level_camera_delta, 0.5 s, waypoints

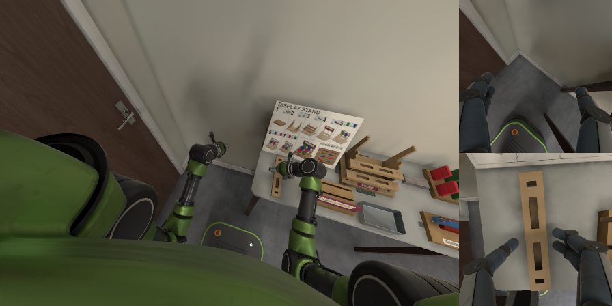R 269 751 330, 7 96 27, 97 0 -26, 53, tips 0 -36 145, 12 35 147, -12 35 147. L -79 697 447, -17 82 54, 95 0 30, 126, tips 0 75 145, 12 -74 147, -12 -74 147. Base. Camera 808, 0 86 52, 100 0 0

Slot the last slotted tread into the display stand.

R501539505t500501500i500500500m500500500 L500500500 B500500500
